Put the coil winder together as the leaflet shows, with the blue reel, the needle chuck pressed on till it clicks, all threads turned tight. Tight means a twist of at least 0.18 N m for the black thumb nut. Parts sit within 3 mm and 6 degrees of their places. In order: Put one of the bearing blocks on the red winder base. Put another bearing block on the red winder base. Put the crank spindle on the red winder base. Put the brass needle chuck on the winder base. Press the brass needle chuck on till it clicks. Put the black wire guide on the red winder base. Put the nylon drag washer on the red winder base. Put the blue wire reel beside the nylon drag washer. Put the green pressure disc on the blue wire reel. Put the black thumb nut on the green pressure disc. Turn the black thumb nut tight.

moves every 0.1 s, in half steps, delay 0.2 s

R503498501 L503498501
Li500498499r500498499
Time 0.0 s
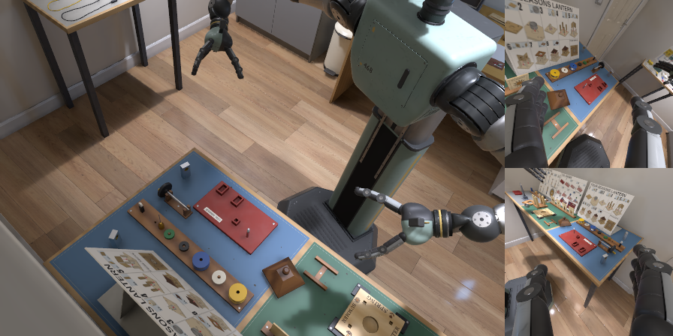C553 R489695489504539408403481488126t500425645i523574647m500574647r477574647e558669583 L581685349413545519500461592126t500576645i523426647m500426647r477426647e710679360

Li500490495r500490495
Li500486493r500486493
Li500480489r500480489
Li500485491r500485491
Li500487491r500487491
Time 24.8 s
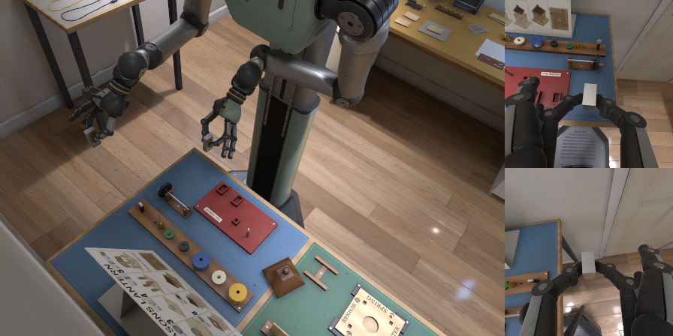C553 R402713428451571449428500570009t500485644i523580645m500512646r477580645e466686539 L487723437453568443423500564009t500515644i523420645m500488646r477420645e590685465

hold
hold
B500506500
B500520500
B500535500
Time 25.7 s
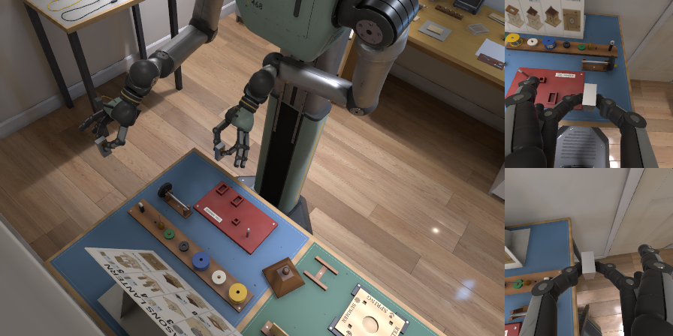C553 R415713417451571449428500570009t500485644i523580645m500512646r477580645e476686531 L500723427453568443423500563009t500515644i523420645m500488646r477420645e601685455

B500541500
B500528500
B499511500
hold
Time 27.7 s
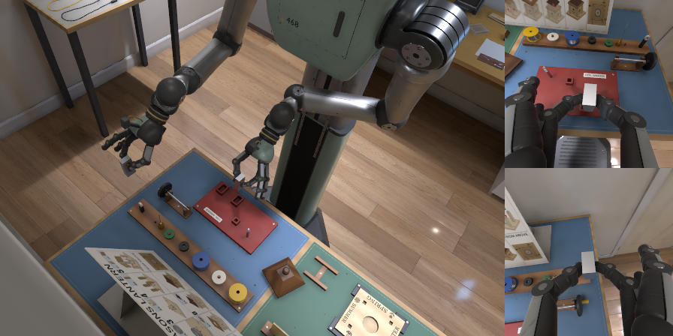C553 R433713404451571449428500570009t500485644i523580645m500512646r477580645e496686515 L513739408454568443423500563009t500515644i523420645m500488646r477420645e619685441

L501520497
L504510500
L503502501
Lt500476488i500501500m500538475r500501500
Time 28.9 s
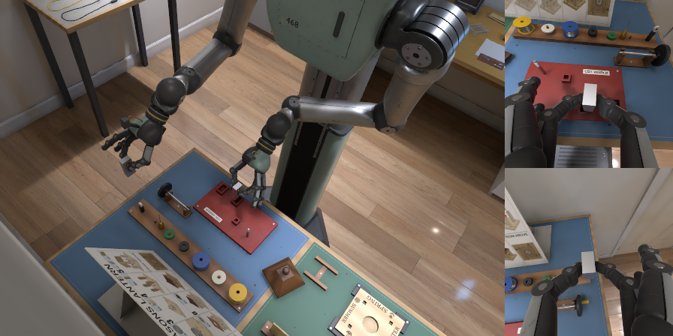C553 R433713403451571449428500570009t500485644i523580645m500512646r477580645e496686515 L512744407453568443423500563009t500515644i523421645m500488646r477421645e618686440

L505506497496496497500
hold
hold
hold
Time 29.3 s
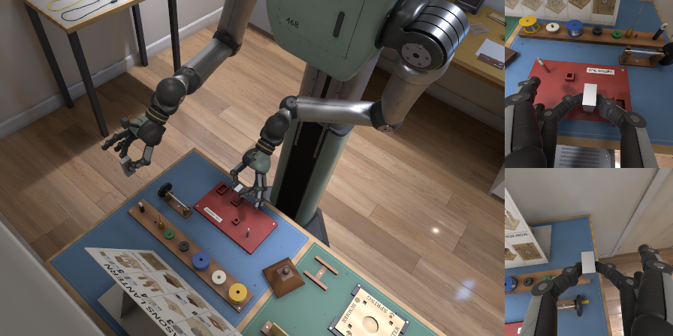C553 R433713403451571449428500570009t500485644i523580645m500512646r477580645e496686515 L513746406457567440420503561009t500515644i523421645m500488646r477421645e616685441

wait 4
L503500501
L501502502498500501500
L501504502
L503504501
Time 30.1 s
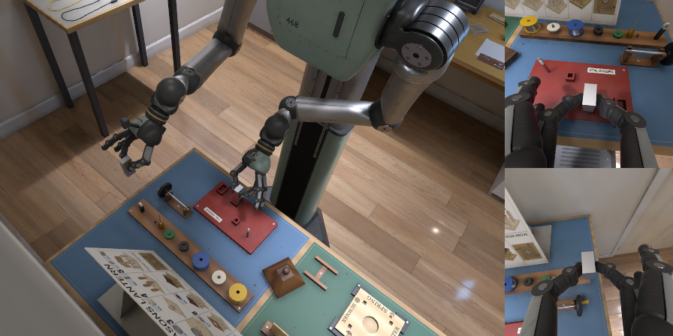C553 R433713403451571449428500570009t500485644i523580645m500512646r477580645e496686515 L513746406457567440420503560009t500515644i523421645m500488646r477421645e616685441

L503508501
L503512501
L503514501
L503512501
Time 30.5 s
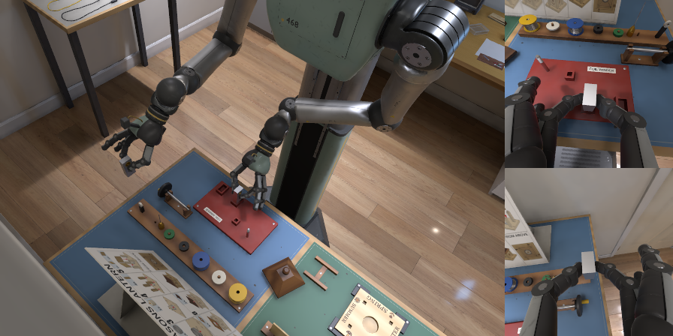C553 R433713403451571449428500570009t500485644i523580645m500512646r477580645e496686515 L513749406457566439420504560009t500515644i523421645m500488646r477421645e615686441

L502506499
hold
L503500501
hold
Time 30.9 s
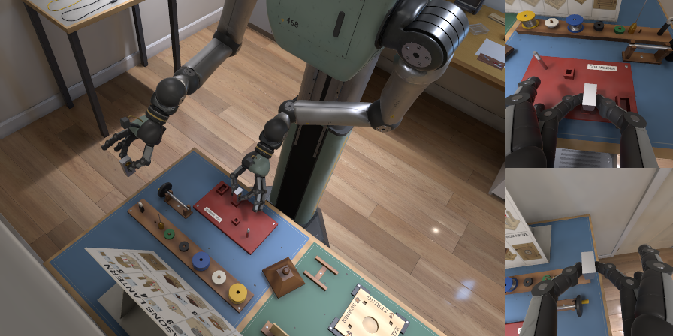C553 R433713403451571449428500570009t500485644i523580645m500512646r477580645e496686515 L513750406457566439420504560009t500515644i523421645m500488646r477421645e615686441

Lt500482492i500501500m500530483r500501500
Lt500494498m500511496
Lt500501500i500499500m500500501r500499500
Li500499500m500499500r500499500
L502502499t500501500
Lm500500499
Lt500503500m500498499
Lt500507500i500492496m500493499r500492496
Lt500509500i500486492m500492499r500486492
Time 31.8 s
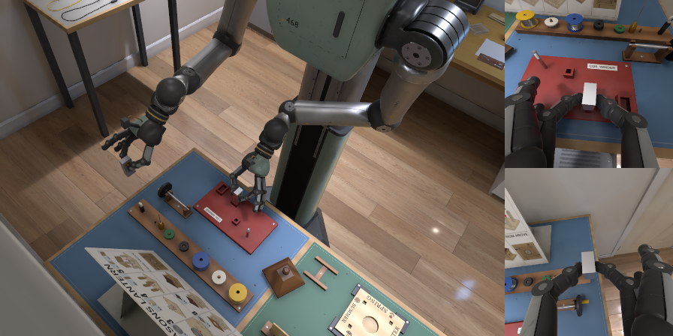C553 R433713403451571449428500570009t500485644i523580645m500512646r477580645e496686515 L513751406457567439420504560014t500517644i523421645m500485647r477421645e615686441

L503498501t500505500i500485491m500494500r500485491
Lt500501501i500487491m500498501r500487491
Li500489492r500489492
Li500492493r500492493
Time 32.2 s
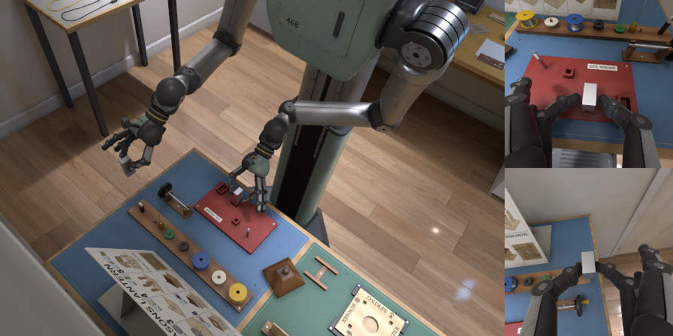C553 R433713403451571449428500570009t500485644i523580645m500512646r477580645e496686515 L513751406457567439420504560028t500524644i523410639m500479646r477410639e615686441

hold
R504498500 Li500498498r500498498
R515502503 Li500496496r500496496
R529508507 L503498501i500496496r500496496
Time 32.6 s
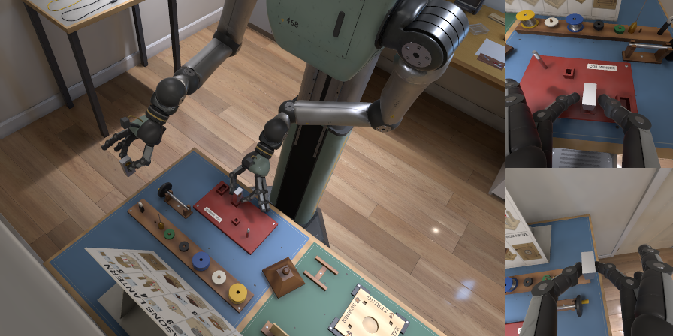C553 R433713403451571449428500570009t500485644i523580645m500512646r477580645e496686515 L513751406457567439420504560027t500523645i523401632m500478647r477401632e615686441

R551516511498498501500 L505494504
R572524515 L508488507i500496496r500496496
R594532522499496503500 L512476514i500496496r500496496e509498504
R606536522499496503500 L517464518i500496496r500496496e514494508
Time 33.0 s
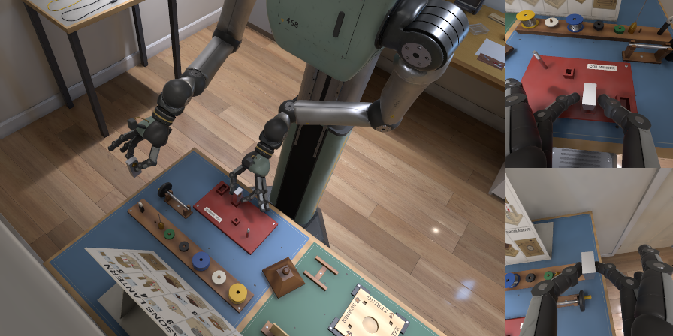C553 R438716404451570448428500569009t500485644i523580645m500512646r477580645e496684519 L513750406457567439420504560027t500523645i523401632m500479647r477401632e615686441

R608540523498498501500 L520452516e518492513
R606538524498498501500 L523442508e520490516
R608540523499496503500 L522440486e526486522
R607540521499496503500 L524444460502498499500i500496496r500496496e527486515
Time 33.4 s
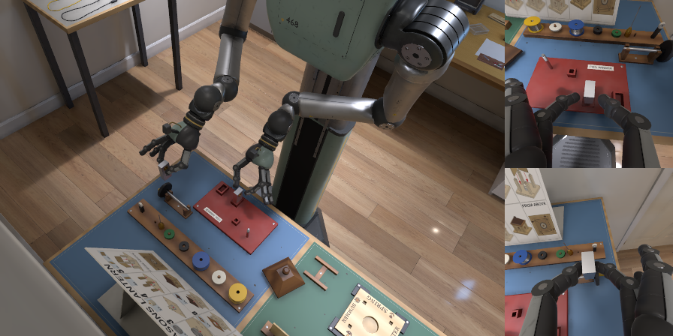C553 R460724409452569446426500567009t500485644i523580645m500512646r477580645e502682526 L516743410457567439420503560027t500523645i523401633m500479647r477401633e619684443

R606540522498498501500 L528456430
R600538520498498501500 L531470408
R587538516498498501500 L535484392500498500500
R568538513 L534492388503498501500i500496496r500496496
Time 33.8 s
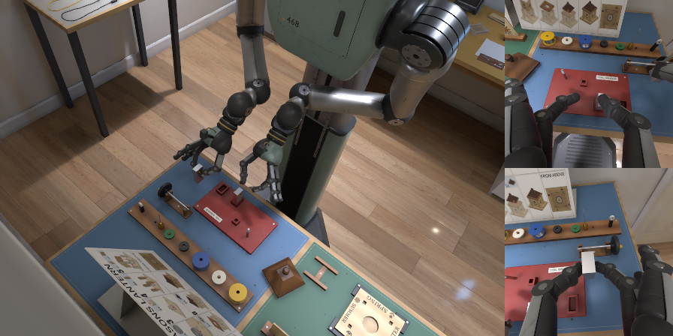C553 R486734415452568444424500565009t500485644i523580645m500512646r477580645e519680531 L522730399458568440420503560027t500523645i523402633m500479647r477402633e627683442

R543534508500498500500 L535492385503498501500e538506420
R523528504 L536490387503498501500e540502414
R508518502 L534486390e539494417
R503510501 L535480390502498499500i500496496r500496496e542486413
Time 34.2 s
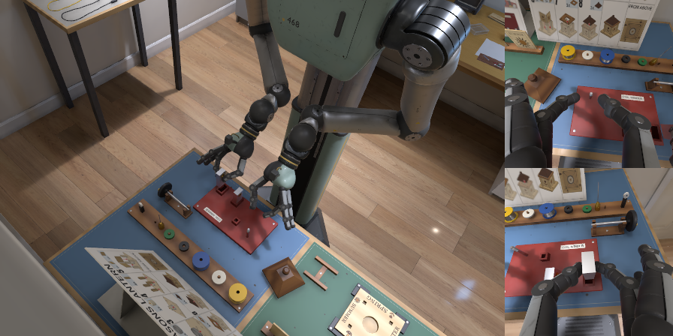C553 R498741418452567443423500564009t500485644i523580645m500512646r477580645e524679531 L529728378458568440419502559027t500523645i523402633m500479647r477402633e633684430

L536476391
R498502501 L535472390503498501500
R498500501 L535470392503498501500
L534470395i500496496r500496496
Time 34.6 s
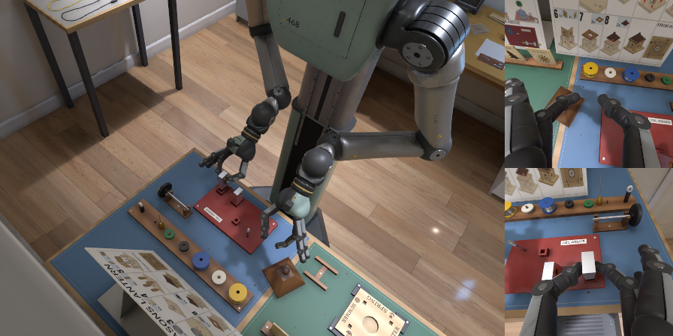C553 R499744418453567443423500564009t500485644i523580645m500512646r477580645e525679531 L536724353459569441419502558027t500523645i523402633m500479647r477402633e642681411

L531474406503500501500
L528478421
L519484447502500499500
L510488469i500496496r500496496
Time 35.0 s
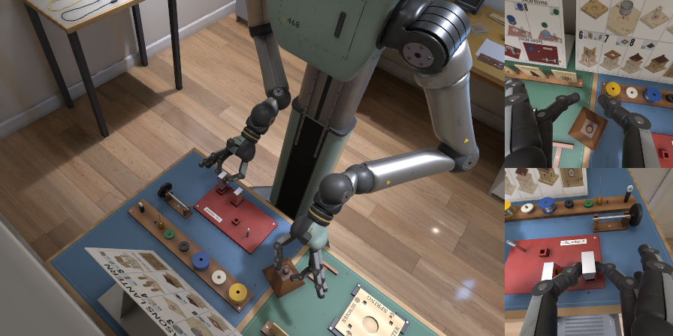C553 R499744417453567443423500564009t500485644i523580645m500512646r477580645e524679531 L544718328460570441418500557027t500523645i523403634m500479647r477403634e651674397

L505494488e500498491
hold
hold
Li500496497r500496497
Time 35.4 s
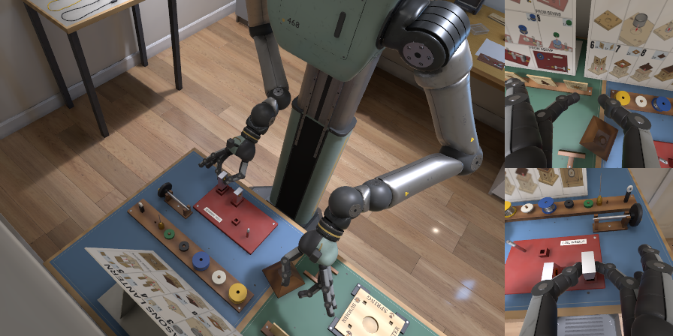C553 R499744417453567443423500564009t500485644i523580645m500512646r477580645e524679531 L546716322460571442418500557027t500523645i523403634m500479647r477403634e650674396

hold
hold
Li500496496r500496496
hold
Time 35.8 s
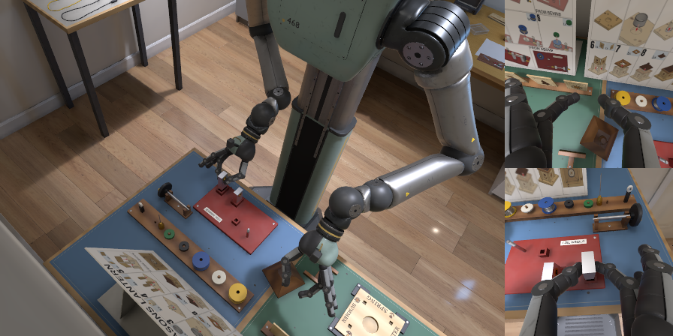C553 R499744418453567443423500564009t500485644i523580645m500512646r477580645e524679531 L546716322460571442418500557027t500523645i523400632m500479647r477400632e651674396

Li500496497r500496497
Li500498498r500498498
Li500496496r500496496
Li500498498r500498498
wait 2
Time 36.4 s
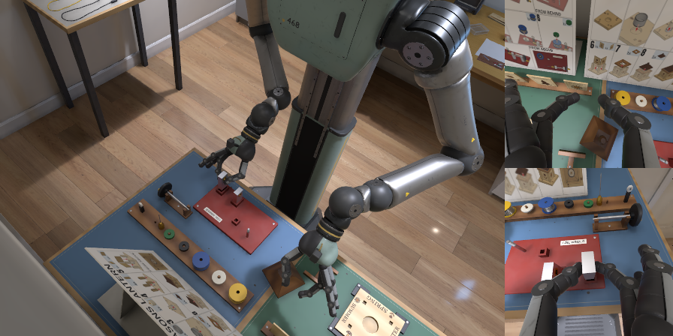C553 R499744418453567443423500564009t500485644i523580645m500512646r477580645e524679531 L546716322460571442418500557027t500523645i523399630m500479647r477399630e651674396

hold
L498498501
hold
L496498502
hold
R499500503
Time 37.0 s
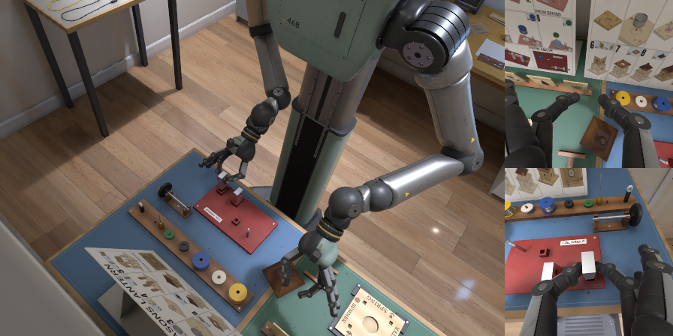C553 R499744418453567443423500564009t500485644i523580645m500512646r477580645e524679531 L546716321460571442418500557027t500523645i523397629m500479647r477397629e650674396

hold
hold
R501504502502502504500
R501510502504504507500
R503512501503504505500
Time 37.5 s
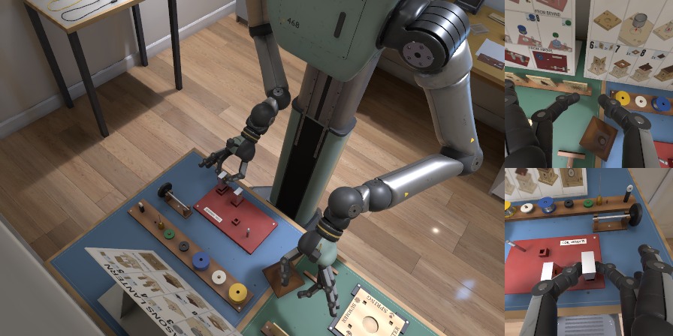C553 R499744418453567443423500564009t500485644i523580645m500512646r477580645e524679531 L546716322460571442418500557027t500523645i523397629m500479647r477397629e650674395

R502510504502502504500
hold
hold
hold
